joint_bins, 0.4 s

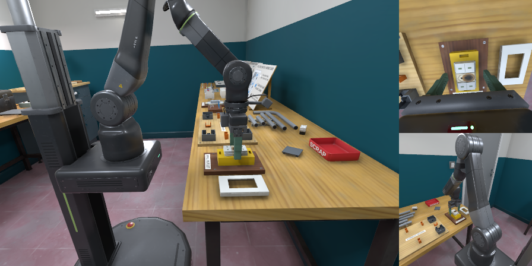R joints 4 33 103 0 44 -4, 459 -92 857, 0 0 -100, 1 -100 0, 85. Torso joints 408. Base. Camera 376 -666 1128, -4 93 -35, 100 3 -4

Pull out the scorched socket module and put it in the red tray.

128 127 129 128 126 128 25 128 128 128 128
